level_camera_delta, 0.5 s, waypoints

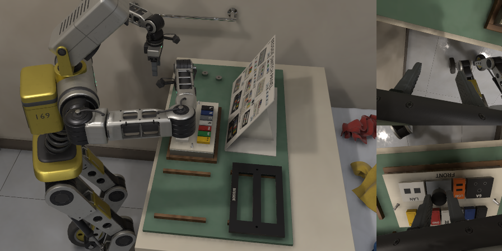R -7 1192 1377, 0 100 0, -6 0 100, 26. L -122 1181 1655, 0 100 0, -11 0 -99, 65. Base. Camera 1311, 1 67 74, 100 -1 0

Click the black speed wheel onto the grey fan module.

R501512499499499501474 L500500500
